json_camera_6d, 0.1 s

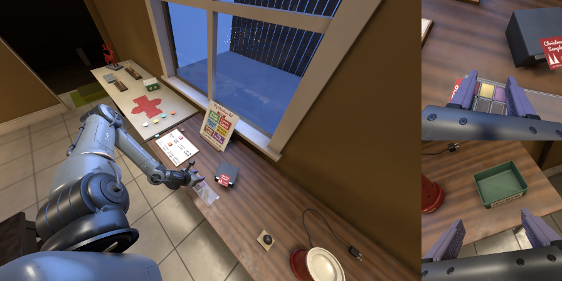R 387 687 345, 61 18 77, 50 67 -55, 94. L -67 203 814, 46 12 88, 71 55 -45, 48. Base. Head 59 51. Camera 839, 0 -64 -77
{"right": {"position": [0.387, 0.687, 0.345], "rotation": [0.612, -0.725, -0.317, 0.503, 0.666, -0.551], "gripper": 0.094}, "left": {"position": [-0.067, 0.203, 0.814], "rotation": [0.536, -0.829, -0.161, 0.709, 0.545, -0.447], "gripper": 0.048}, "base": [0.000, 0.000, 0.000], "head": [1.031, 0.882]}

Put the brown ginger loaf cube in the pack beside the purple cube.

{"right": {"position": [0.387, 0.687, 0.344], "rotation": [0.612, -0.725, -0.317, 0.503, 0.666, -0.552], "gripper": 0.094}, "left": {"position": [-0.088, 0.154, 0.844], "rotation": [0.454, -0.879, -0.142, 0.798, 0.473, -0.375], "gripper": 0.058}, "base": [0.000, 0.000, 0.000], "head": [1.031, 0.882]}
